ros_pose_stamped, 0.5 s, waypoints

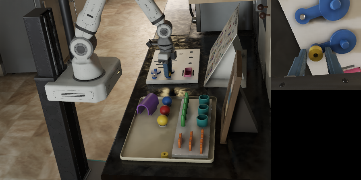R 450 59 49, 0 0 -100, 13 99 0, 34. Base. Camera 871 -1664 939, -29 83 -48, 96 27 -11
pose: {position: {x: 0.4495, y: 0.0586, z: 0.0487}, orientation: {x: 0.064, y: 0.998, z: -0.002, w: 0.001}}
gripper: {position: 0.0341}
base: {forward: 0.0000, left: 0.0000, turn_left: 0.000}

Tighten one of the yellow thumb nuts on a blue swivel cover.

pose: {position: {x: 0.4491, y: 0.0588, z: 0.0484}, orientation: {x: 0.327, y: 0.945, z: -0.002, w: 0.000}}
gripper: {position: 0.0001}
